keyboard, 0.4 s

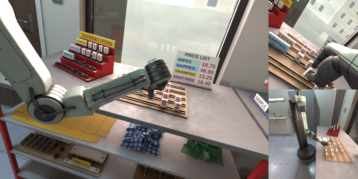R 131 349 659, 9 94 33, 26 -34 90, 1, tips 19 40 148, 22 67 150, 8 52 85, -13 48 76. Base. Camera 1269, 6 46 89, 99 -14 0

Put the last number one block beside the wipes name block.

> a44 r59 w31 k1 e2 x1 thumb 1 1 0 middle 0 0 -5 ring 0 0 -4
